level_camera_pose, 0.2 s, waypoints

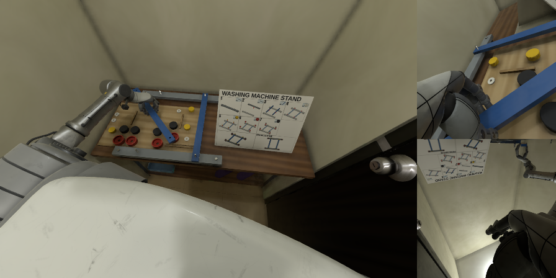R 282 526 -152, 49 -82 28, -60 -9 80, 104, tips 9 -10 133, 25 112 135, 7 113 135, -11 113 131. L -325 636 577, 0 100 1, -80 0 -60, 30, tips 15 -27 134, 25 -73 136, 7 -73 135, -12 -73 132. Base. Camera 718, 0 85 53, 100 0 0
R571631212549418528440491580104t500500500i500500500m500500500r500500500 L419659394500600501420500440030t500500500i500500500m500500500r500500500 B500500500

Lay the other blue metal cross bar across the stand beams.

R571632212549418528440491580104 L417657392500600500406500465015t504462485i498523492m500510496r500506498
